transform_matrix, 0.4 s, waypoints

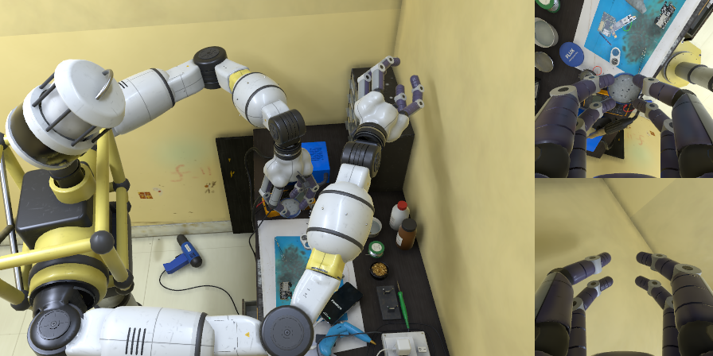R 1009 154 585, 61 79 7, -65 44 62, 51, tips 29 -38 235, 29 38 235, -29 38 235, -29 -38 234. L 657 88 188, -1 -4 -100, -96 -28 2, 35, tips 30 29 233, 29 -32 234, -29 -31 233, -29 33 234. Camera 436 -926 1488, 10 66 -75, 98 -21 -6
right matrix: -0.461 -0.649 0.605 1.009 0.417 0.444 0.793 0.154 -0.783 0.618 0.066 0.585; gripper: 0.051; thumb: 0.029 -0.038 0.235; index: 0.029 0.038 0.235; middle: -0.029 0.038 0.235; ring: -0.029 -0.038 0.234
left matrix: 0.285 -0.958 -0.009 0.657 -0.958 -0.285 -0.039 0.088 0.035 0.020 -0.999 0.188; gripper: 0.035; thumb: 0.030 0.029 0.233; index: 0.029 -0.032 0.234; middle: -0.029 -0.031 0.233; ring: -0.029 0.033 0.234

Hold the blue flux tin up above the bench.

right matrix: -0.249 -0.807 0.536 1.018 0.513 0.359 0.779 0.066 -0.821 0.469 0.325 0.512; gripper: 0.052; thumb: 0.029 -0.039 0.235; index: 0.029 0.039 0.235; middle: -0.029 0.039 0.235; ring: -0.029 -0.039 0.235
left matrix: 0.180 -0.984 -0.012 0.648 -0.983 -0.180 -0.024 0.066 0.022 0.016 -1.000 0.311; gripper: 0.020; thumb: 0.030 0.024 0.232; index: 0.029 -0.019 0.230; middle: -0.029 -0.020 0.229; ring: -0.029 0.018 0.229
